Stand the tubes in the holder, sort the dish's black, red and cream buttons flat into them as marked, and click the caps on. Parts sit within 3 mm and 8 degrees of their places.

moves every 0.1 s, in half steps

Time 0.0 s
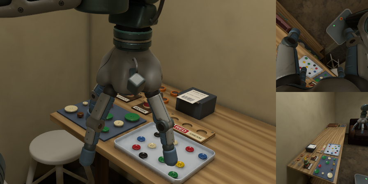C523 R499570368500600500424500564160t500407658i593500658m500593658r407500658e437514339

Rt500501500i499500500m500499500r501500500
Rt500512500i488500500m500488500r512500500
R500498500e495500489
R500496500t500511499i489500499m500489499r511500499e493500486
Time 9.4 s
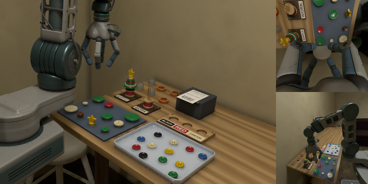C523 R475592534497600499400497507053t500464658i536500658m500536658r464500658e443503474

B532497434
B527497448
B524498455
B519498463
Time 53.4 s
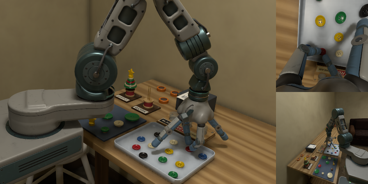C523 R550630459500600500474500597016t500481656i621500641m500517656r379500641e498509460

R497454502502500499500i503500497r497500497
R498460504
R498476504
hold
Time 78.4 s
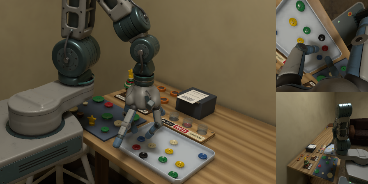C523 R510620456503600499418503557030t500476658i624500638m500525658r376500638e456502478

hold
hold
R467530515501500509500
R457548519502500511500
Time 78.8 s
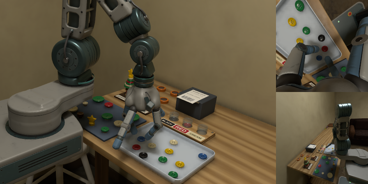C523 R509623456502600499418502557030t500476658i624500638m500525658r376500638e457502477

R456560520
R459560518504500509500e582518465
R464552514e576522466
R478534510e559520470
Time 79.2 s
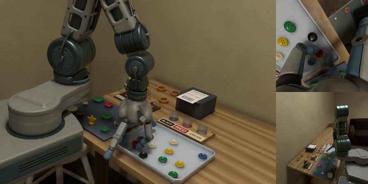C523 R503633459497600501418497557029t500477657i624500638m500525658r376500638e466505475

R501512502
R502510503t500498501
hold
Rt500497502
hold
R502508503t500496502
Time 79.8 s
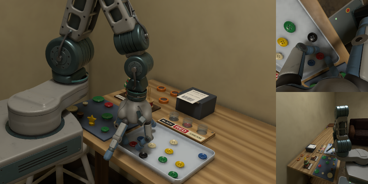C523 R503633459498600501418498557029t500477657i624500638m500525657r376500638e466505475

R502504503m500499500
R502500503
R504494502t500496502
R504490502t500496502e523510485
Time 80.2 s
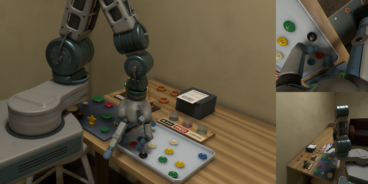C523 R503632459497600501418497557031t500474658i624500638m500524657r376500638e465505475

R506486501t500498501e517508486
R501482502t500501499
R503478501t500502499m500501500
R501476502t500502499
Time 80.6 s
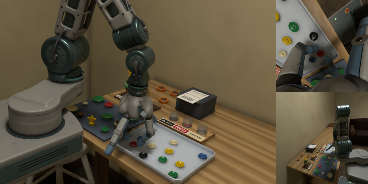C523 R504628458498600501418497557031t500474658i624500638m500524657r376500638e461505477

R499474503
R501480504
hold
hold
